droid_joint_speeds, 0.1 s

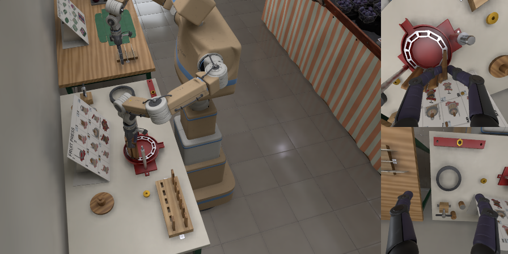R joints 119 45 -128 107 -68 14 58, 380 -350 314, 0 0 -100, 0 100 0, 126, tips 0 -74 146, 0 74 147. L joints 82 22 -104 77 -72 -4 25, 424 218 176, 0 0 -100, 51 86 0, 5, tips 0 12 145, 0 -9 146. Torso joints 660. Base. Camera 456 1266 1537, -20 -61 -77, -96 29 1

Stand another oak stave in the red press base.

[0.00, 0.00, 0.00, 0.00, 0.00, 0.00, 0.00, 0.00, 0.000, 0.000, 0.000, 0.000, 0.000, 0.000, -0.04, 0.12, 0.04, 0.08, 0.06, -0.01, 0.04, 1.00, 0.000, 0.000, 0.000, 0.000, 0.000, 0.000, 0.000, 0.000, 0.000, 0.00]
